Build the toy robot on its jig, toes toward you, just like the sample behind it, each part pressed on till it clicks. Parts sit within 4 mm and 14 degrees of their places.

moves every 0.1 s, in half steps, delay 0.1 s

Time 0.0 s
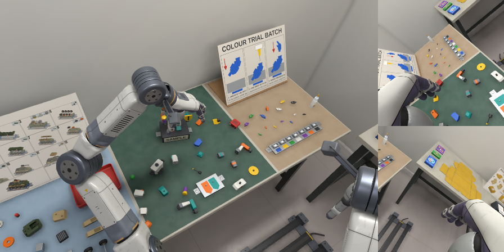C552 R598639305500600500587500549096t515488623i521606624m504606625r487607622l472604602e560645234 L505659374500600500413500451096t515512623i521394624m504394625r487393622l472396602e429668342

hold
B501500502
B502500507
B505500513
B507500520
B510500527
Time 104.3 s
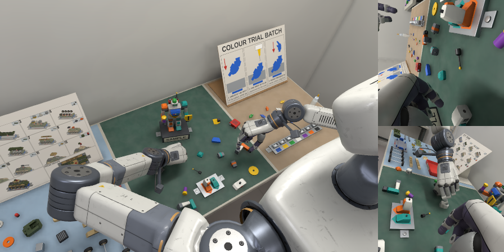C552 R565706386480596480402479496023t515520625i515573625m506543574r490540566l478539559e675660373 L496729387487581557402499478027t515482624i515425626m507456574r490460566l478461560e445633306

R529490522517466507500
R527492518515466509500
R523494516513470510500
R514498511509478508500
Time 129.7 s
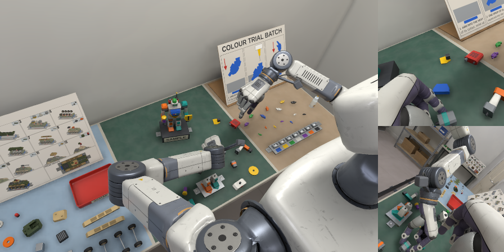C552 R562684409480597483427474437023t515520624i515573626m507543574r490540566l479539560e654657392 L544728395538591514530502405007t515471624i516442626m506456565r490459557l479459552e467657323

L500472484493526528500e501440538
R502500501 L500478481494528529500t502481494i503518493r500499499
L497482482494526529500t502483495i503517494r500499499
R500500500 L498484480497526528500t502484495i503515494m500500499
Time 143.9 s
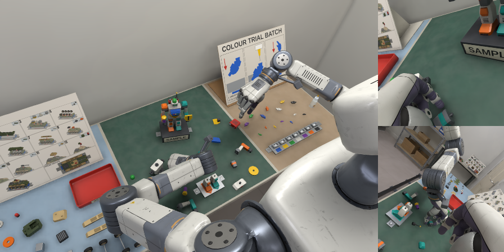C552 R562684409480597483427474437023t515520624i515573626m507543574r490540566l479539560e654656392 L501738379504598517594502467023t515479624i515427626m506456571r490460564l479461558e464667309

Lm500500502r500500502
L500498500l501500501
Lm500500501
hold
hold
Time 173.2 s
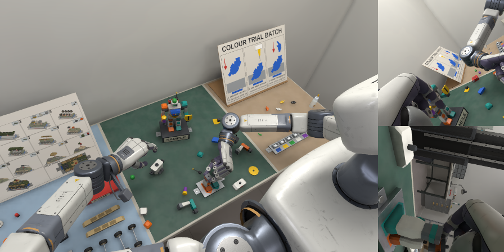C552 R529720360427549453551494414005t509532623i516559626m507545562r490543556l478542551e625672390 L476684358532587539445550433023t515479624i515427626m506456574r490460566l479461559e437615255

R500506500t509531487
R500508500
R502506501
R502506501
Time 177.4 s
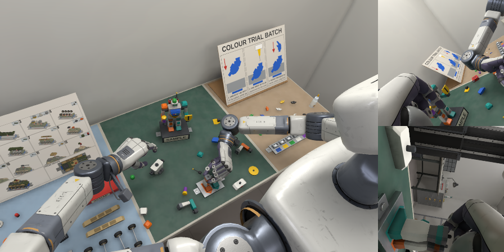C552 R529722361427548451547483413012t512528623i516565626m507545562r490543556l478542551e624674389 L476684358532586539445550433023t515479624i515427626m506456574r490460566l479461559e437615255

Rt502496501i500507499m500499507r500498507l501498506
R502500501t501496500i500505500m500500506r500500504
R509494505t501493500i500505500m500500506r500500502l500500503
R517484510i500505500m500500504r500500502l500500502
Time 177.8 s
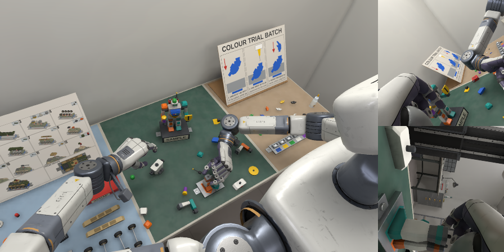C552 R529722361427548451547483413025t514520624i515576625m507544571r490541562l479539557e624674389 L476684358532586539445550433023t515479624i515427626m506456574r490460566l479461559e437615255

R527472518
R536464521502500497500r500500502l500500502
R542466520508496486500m500500501r500500502
R543474514516494477500
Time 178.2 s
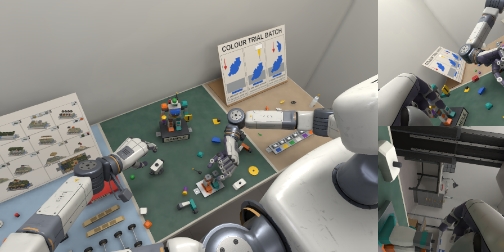C552 R536716365428550452547483413032t515514624i515579625m507544574r490541564l478539559e630671391 L476684358532586539445550433023t515479624i515427626m506456574r490460566l479461559e437615255

R540486507520492470500r500499501
R534498501521492468500r500499501
R530504497523492469500
R529506494522492471500
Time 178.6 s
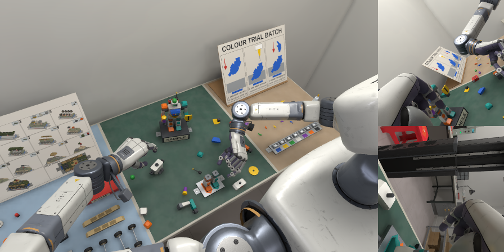C552 R545714366444571458548486414033t515514624i515579625m507544574r490540566l478539559e634663396 L476684358532586539445550433023t515479624i515427626m506456574r490460566l479461559e437615255

R530508492522492471500
R530510492523492472500
R528512491523492472500
R526512492523492472500
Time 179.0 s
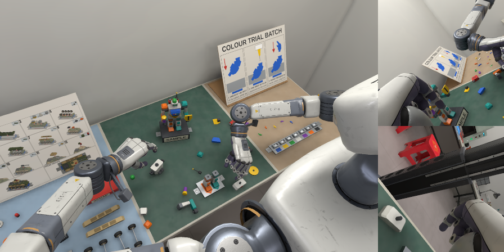C552 R552717365463587469551491414033t515514624i515579625m507544574r490540566l478539559e632658399 L476684358532587539445550433023t515479624i515427626m506456574r490460566l479461559e437615255

R524514491523492472500
R524516491525492473500
R525518489526492471500
R522520490525494473500
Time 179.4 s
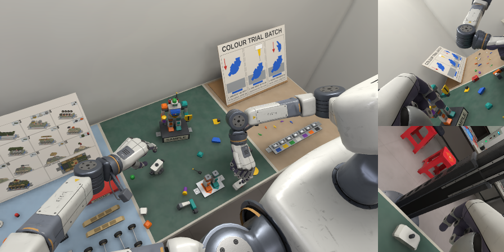C552 R558721364483597484554496416033t515514624i515580625m507544574r490540566l478539559e627656401 L476684358532587539445550433023t515479624i515427626m506456574r490460566l479461559e437615255

R517526491523494477500
R513532494520494482500
R506530497511496490500
R504524498
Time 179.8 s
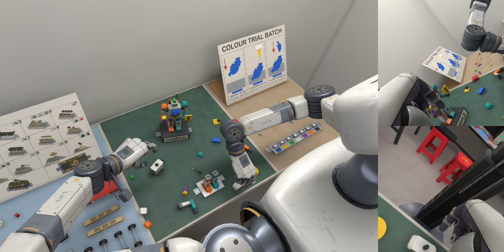C552 R562727363499600499558500418033t515514624i515580625m507544574r490540566l478539559e620657402 L476684358532587539445550433023t515479624i515427626m506456574r490460566l479461559e437615255

R501514498
R500504500500500500500
hold
hold
R498522499500502500500t500505500i500495500
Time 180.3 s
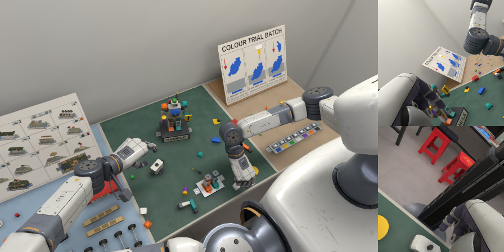C552 R562729363500600500558500418033t515514624i515580625m507544574r490540566l478539559e619658401 L476684358532587539445550433023t515479624i515427626m506456574r490460566l479461559e437615255

R498540499
R501540498t500505500i500495500
R500530500t500504500i500496500
R500518500t500504500i500496500
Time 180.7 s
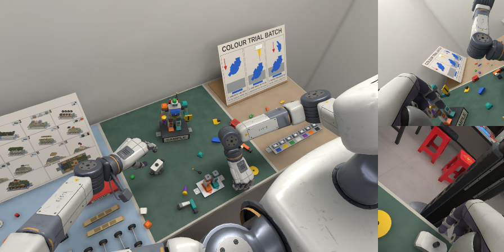C552 R562735363500600500557500418026t515519624i515575625m507544574r490540566l478539559e618661399 L476684358532587539445550433023t515479624i515427626m506456574r490460566l479461559e437615255

R500510500i500496500
Rt500504500i500496500
Rt500504500i500496500
Rt500504500i500496500
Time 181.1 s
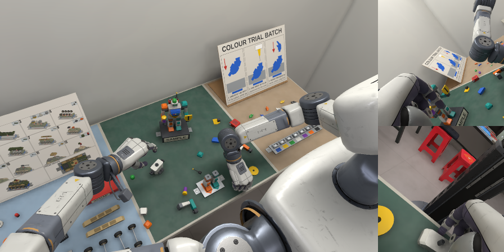C552 R562738363500600500557500418020t515522624i515570625m507544574r490540566l478539559e618662399 L476684358532586539445550433023t515479624i515427626m506456574r490460566l479461559e437615255

Rt500504500i500496500
Rt500505500i500496500
Rt500505500i500496500
Rt500505500i500495500
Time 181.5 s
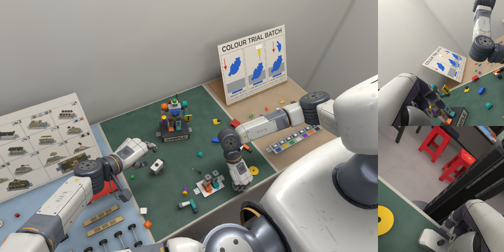C552 R562738363500600500557500418014t515527624i515567625m507544574r490540566l478539559e618662399 L476684358532586539445550433023t515479624i515427626m506456574r490460566l479461559e437615255

Rt500502499i500497499
Rt500507498i501492498m500500498r500500498l501500499
Rt501512496i502487496m500500497r500500497l501500497
R500500500t501514496i502486496m500500497
R500490500t501514496i502486496m500500497r500500497l501500497
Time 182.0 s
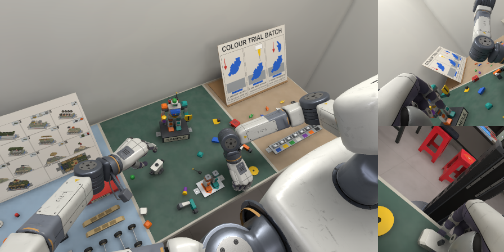C552 R562738363500600500557500418011t515529624i515565625m507544573r490540565l479539558e618662399 L476684358532586539445550433023t515479624i515427626m506456574r490460566l479461559e437615255

R500476500m500500497r500500497
R497460501i502486496m500500497l501501498
R494448499m500500497r500500497l500500498
R479436499500502500500
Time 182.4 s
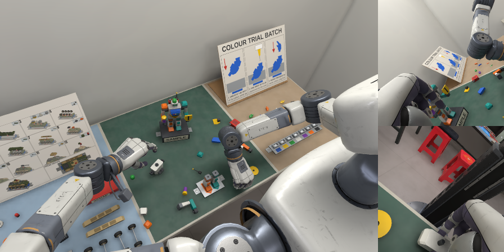C552 R562733363500600500557500418010t515529624i515565625m507544569r490540561l479539555e618660400 L476684358532586539445550433023t515479624i515427626m506456574r490460566l479461559e437615255

R463432499501504498500m500500497r500501497l500500498
R440432499500504500500
R426436500498504499500m500500497r500501498l500501498
R418442501498506499500
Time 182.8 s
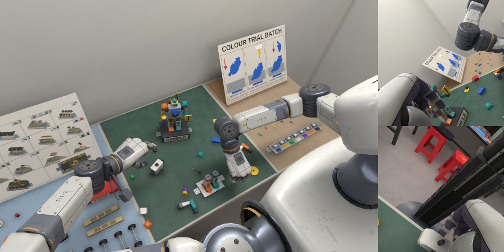C552 R555719362499600500555501417010t515529624i515565625m507544566r490541558l479540553e613655402 L476684358532587539445550433023t515479624i515427626m506456574r490460566l479461559e437615255

R419450499500506500500
R429464498500504500500m500501499r500501499l500501499
R436476499502504501500
R458504501502504501500
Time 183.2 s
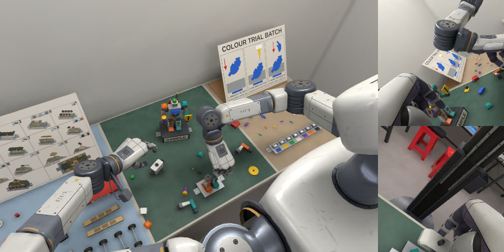C552 R538708362500600500552500415011t515529624i515565625m507544563r490541557l478541551e599652402 L476684358532587539445550433023t515479624i515427626m506456574r490460566l479461559e437615255

R479526499r499501499l500501500
R494532499
R500522500
R500512500
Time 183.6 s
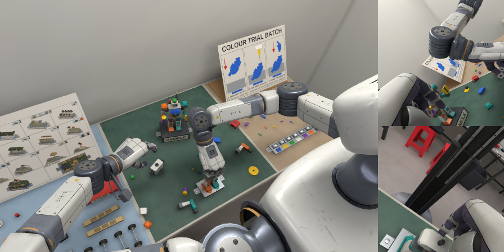C552 R532712362500600500551500414011t515529624i515565625m507545563r490542556l478542551e593653399 L476684358532587539445550433023t515479624i515427626m506456574r490460566l479461559e437615255

hold
hold
hold
Rt502522493i504477492r500500501
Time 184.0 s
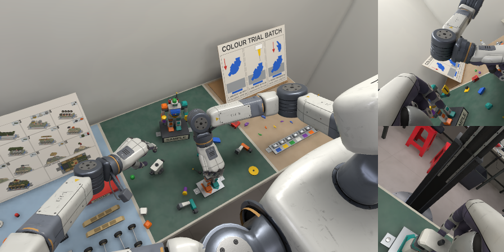C552 R532713362500600500551500414011t515529624i515565625m507545563r490542556l478542551e593653399 L476684358532586539445550433023t515479624i515427626m506456574r490460566l479461559e437615255

Rt504533486i507467485
Rt504534485i507467484r500501500
Rt504535485i507466484
hold
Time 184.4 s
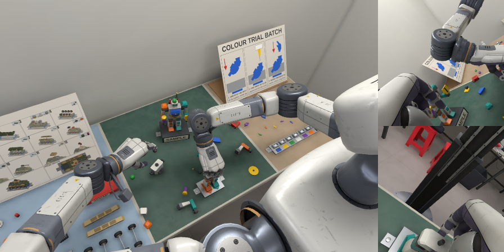C552 R532713362500600500551500414010t515530624i515564625m507545563r490543556l478542551e593653399 L476684358532586539445550433023t515479624i515427626m506456574r490460566l479461559e437615255

hold
R502504501498500499500
R501508503
R499508502
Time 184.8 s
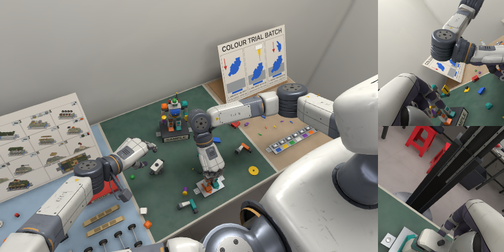C552 R532714362500600500551500414010t515530624i515564625m507545563r490543556l478542551e593654399 L476684358532586539445550433023t515479624i515427626m506456574r490460566l479461559e437615255

R500506500
R500506500
R500506500
R500506500
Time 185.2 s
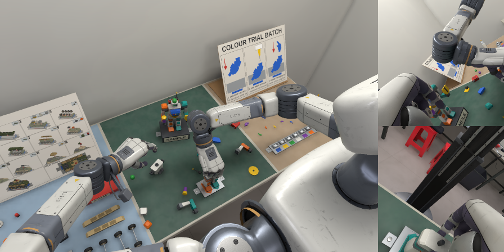C552 R532715362500600500551500414010t515530624i515564625m507545563r490543556l478542551e593654399 L476684358532586539445550433023t515479624i515427626m506456574r490460566l479461559e437615255

R500506500
hold
hold
hold
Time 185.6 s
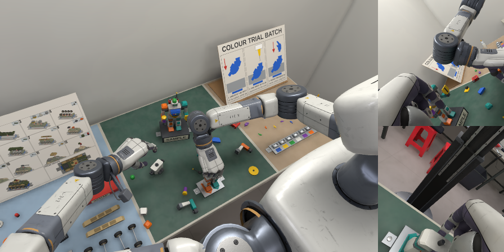C552 R532716362500600500551500414010t515530624i515564625m507545563r490543556l478542551e593655398 L476684358532586539445550433023t515479624i515427626m506456574r490460566l479461559e437615255

L500500500
hold
R500506500
R500512500
R502514501
R502516501
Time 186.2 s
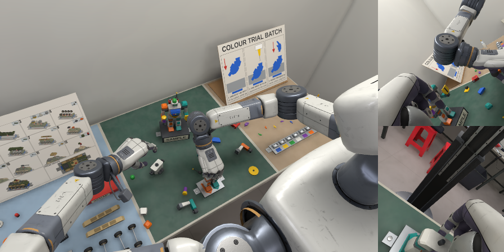C552 R532717362500600500551500414010t515530624i515564625m507545563r490543556l478542551e593655398 L476684358532586539445550433023t515479624i515427626m506456574r490460566l479461559e437615255

hold
R502512501
R502506501
R502498501
R502494501
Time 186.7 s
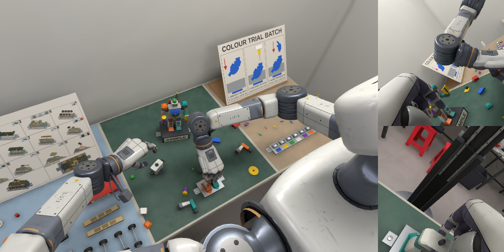C552 R532717362500600500551500414009t515530624i515564625m507545563r490543556l478542551e593655398 L476684358532586539445550433023t515479624i515427626m506456574r490460566l479461559e437615255

R500492500
hold
hold
R502496501t503527490i505473489
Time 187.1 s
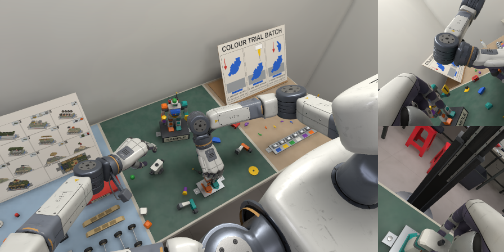C552 R532716362500600500551500414010t515530624i515564625m507545563r490543556l478542551e593655398 L476684358532586539445550433023t515479624i515427626m506456574r490460566l479461559e437615255

R502498501t501509498i502490498
Rt500499500i500501500
Rt500497500i500503500
Rt500495500i500505500
R500500500t500489500i500510500m500499505r500498503l501498502
Rt500491500i500507500m500499506r500499503l500499503
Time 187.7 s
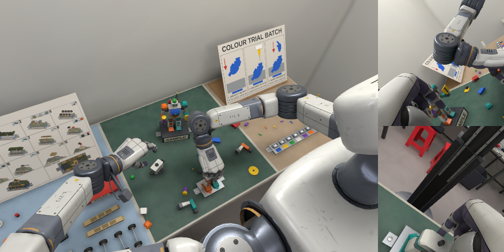C552 R532716362500600500551500414015t514527624i515568626m507545563r490543556l478542551e593655398 L476684358532586539445550433023t515479624i515427626m506456574r490460566l479461559e437615255

Rt501495500i500503500m499500506r500498507l501498505
Rm499500506r500500502l500500502
Rt500497501i500504501m500499504r500500501l500500502
Rt500488501i500515501m500500502
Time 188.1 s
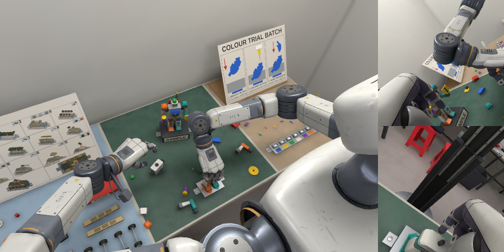C552 R532716362500600500551500414026t515518624i515575626m506544570r490541562l478540555e593655398 L476684358532586539445550433023t515479624i515427626m506456574r490460566l479461559e437615255

Rt500478500i500524499m500500502r500500502l500500502
Rt500474498i500525497
Rt500481498r500500502l501500502
Rt500490498r500500502
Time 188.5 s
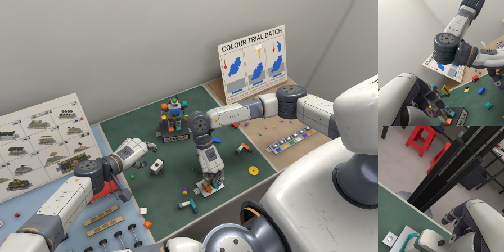C552 R532716362500600500551500414059t515498625i515599625m506544574r490541563l478540557e593655398 L476684358532586539445550433023t515479624i515427626m506456574r490460566l479461559e437615255

Rr500500502
Rl500499501
R500498500t500506502i500495502r500499502l500499502
R500486500t500511502i500489502
R500472500t500511501i500489501
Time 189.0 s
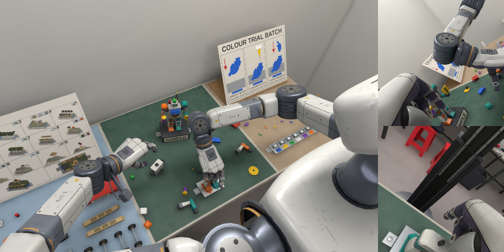C552 R532716362500600500551500414070t515489623i515604624m506544574r490541565l478539559e593655398 L476684358532586539445550433023t515479624i515427626m506456574r490460566l479461559e437615255

R500454500t500511499i500488497
R505444503t500509495i500490492
R534454513500506500500t500507493
R566476523498510499500t500504493i500498495
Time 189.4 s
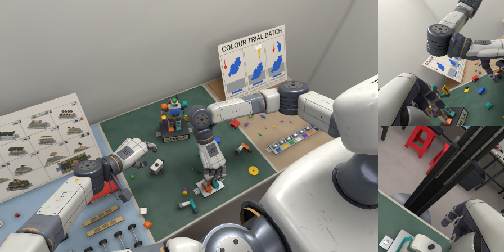C552 R532707362500600500551500414046t515504623i515587622m506544574r490540566l478539560e594651401 L476684358532586539445550433023t515479624i515427626m506456574r490460566l479461559e437615255

R588506531498512499500t500503499i500497499l501500499
R598532535500514500500t501500500i500500499l501500500
R598548535500514500500t498500499
R595554533500512500500t499500498
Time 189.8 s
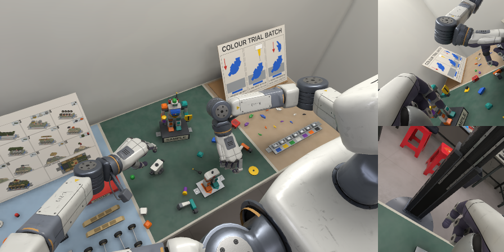C552 R549707368500600500543500410040t515509619i515583618m506544574r490540566l479539560e613650405 L476684358532586539445550433023t515479624i515427626m506456574r490460566l479461559e437615255

R588556531500510500500t500500498
R587556530500510500500t501500499
R577554527499510497500
R564552522501510498500
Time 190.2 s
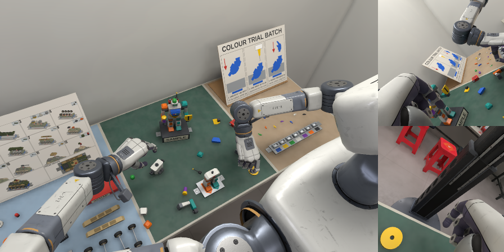C552 R568719375499600499535500406040t515509616i515585617m506544574r490540566l479539560e634651403 L476684358532586539445550433023t515479624i515427626m506456574r490460566l479461559e437615255

R546548516500508500500
R528544512
R511536504500502500500
R502526501
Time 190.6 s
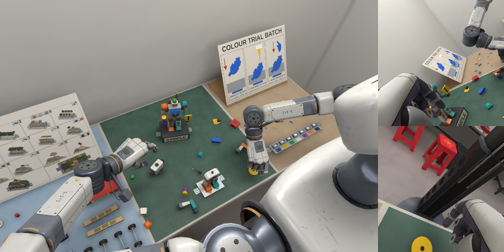C552 R579729379500600499530499405040t515509616i515585617m506544574r490540566l479539560e642652400 L476684358532586539445550433023t515479624i515427626m506456574r490460566l479461559e437615255

R500514500
hold
hold
hold
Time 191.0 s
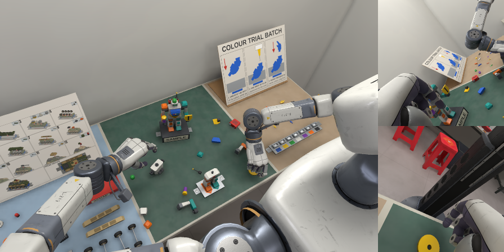C552 R579733379500600499530499404040t515509616i515585617m506544574r490540566l479539560e642654399 L476684358532586539445550433023t515479624i515427626m506456574r490460566l479461559e437615255

R498524499t500505493i500495493e490504501
R498546499
R498544499i500497495
R500530500t501505500i501495500m500500499r500500499l500500499
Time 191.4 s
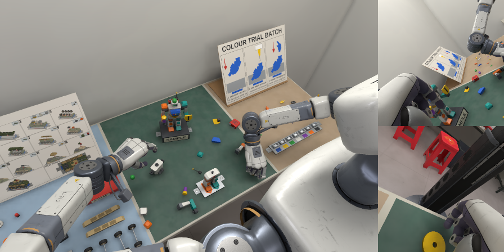C552 R579738379500600499530499404034t515513611i515580611m506544574r490540566l479539560e640655399 L476684358532587539445550433023t515479624i515427626m506456574r490460566l479461559e437615255

R500518500t500500499i500500499m500500501r500500499
R500510500t500504501i500496499m500500499l500500499
Rt500507500i501493498m500500497r500500497l500500497
Rt500507499i501493497l501500497
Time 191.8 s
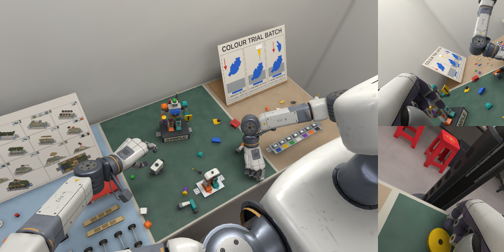C552 R579742379500600500530500404029t515516609i516577610m506544574r490540565l479539559e639657398 L476684358532586539445550433023t515479624i515427626m506456574r490460566l479461559e437615255

R501506498t500498499i499504500m500500502r500500501l500500501
Rt500494499i499508501m500500503r500500502l500500502
Rt501493500i499508501r500500502
Rt501501499i501495500r500500501l500500501
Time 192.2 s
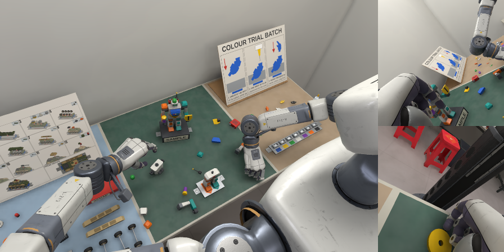C552 R579742379500600500530500404027t515517608i516576608m506544574r490540565l479539558e639657398 L476684358532586539445550433023t515479624i515427626m506456574r490460566l479461559e437615255

Rt501504499i500497499
hold
Rt501505500i501495500
Rt501504500
